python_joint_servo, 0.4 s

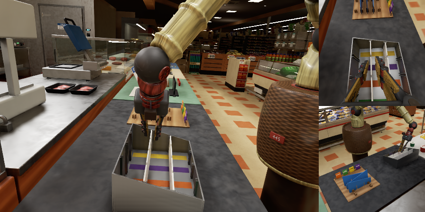R joints -3 48 24 67 -34 62 -42, 671 -104 141, -22 -50 -84, -91 41 0, 22. Torso joints 410. Camera 901 475 425, -38 -88 -30, -92 38 6
arm.servo_j([-0.045, 0.842, 0.413, 1.168, -0.586, 1.075, -0.726])
arm.gripper.move(0.022)
torso.move(0.410)

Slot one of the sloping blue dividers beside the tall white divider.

arm.servo_j([0.095, 0.719, 0.477, 1.304, -0.677, 0.959, -0.760])
